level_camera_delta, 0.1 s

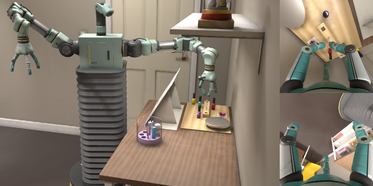R -629 401 1630, 0 100 0, 100 0 0, 142, tips 0 -82 147, 71 41 147, -71 41 147. L 425 580 1758, 0 100 -1, -95 0 31, 58, tips 0 17 146, 10 -6 147, -71 -41 146. Base. Camera 730, 0 31 95, 100 -1 0

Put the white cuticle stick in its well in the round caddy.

R500500500 L509518526501501500499i500500500m500500500
